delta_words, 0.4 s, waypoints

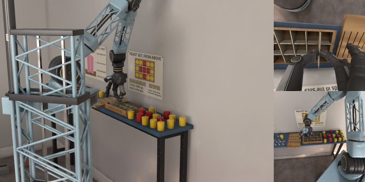R -117 539 2242, 1 99 12, -57 -10 81, 0, tips 0 -11 175, 30 95 176, 0 9 177, -30 95 176. Camera 609, 0 22 98, 100 0 0

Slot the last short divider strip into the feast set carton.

R right 1 down 12 away 1 tipleft 2t500509495i500501500m500483492r500500500
